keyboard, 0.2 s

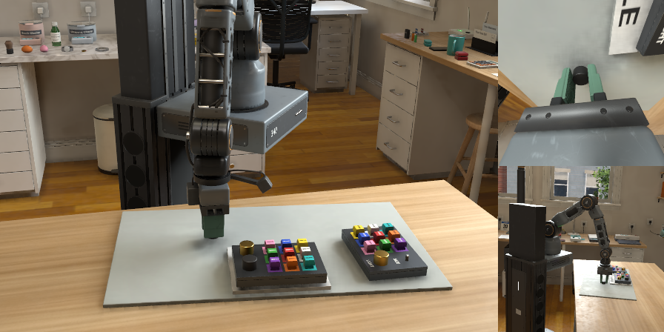R -65 554 1023, 0 100 0, 17 0 -98, 24. Base. Camera 1392, 0 38 92, 100 -1 0

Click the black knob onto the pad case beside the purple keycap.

> d18 r26 s5 x24
